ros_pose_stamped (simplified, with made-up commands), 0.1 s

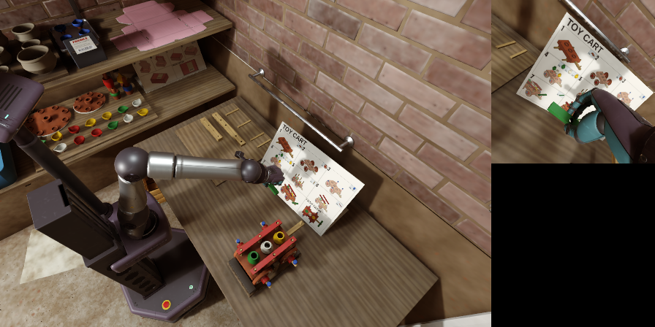R 568 -214 963, 1 0 -100, 100 1 1, 13, tips 16 32 125, 24 62 125, 6 60 126, -10 42 56, -22 42 51. Base. Camera 169 -610 1865, 34 48 -81, 81 -58 -1
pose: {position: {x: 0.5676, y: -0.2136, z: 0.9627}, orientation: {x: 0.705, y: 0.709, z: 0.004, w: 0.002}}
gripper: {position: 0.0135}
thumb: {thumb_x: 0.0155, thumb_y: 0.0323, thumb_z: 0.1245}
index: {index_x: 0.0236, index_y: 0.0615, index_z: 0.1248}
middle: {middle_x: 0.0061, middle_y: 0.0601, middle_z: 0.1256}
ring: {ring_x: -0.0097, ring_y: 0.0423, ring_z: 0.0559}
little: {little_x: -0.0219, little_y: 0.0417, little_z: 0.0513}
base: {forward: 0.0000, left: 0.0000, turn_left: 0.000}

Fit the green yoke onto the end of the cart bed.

pose: {position: {x: 0.5676, y: -0.2799, z: 0.9757}, orientation: {x: 0.705, y: 0.709, z: 0.006, w: 0.005}}
gripper: {position: 0.0000}
thumb: {thumb_x: 0.0164, thumb_y: 0.0447, thumb_z: 0.1205}
index: {index_x: 0.0226, index_y: 0.0573, index_z: 0.1236}
middle: {middle_x: 0.0060, middle_y: 0.0538, middle_z: 0.1231}
ring: {ring_x: -0.0098, ring_y: 0.0421, ring_z: 0.0562}
little: {little_x: -0.0214, little_y: 0.0414, little_z: 0.0518}
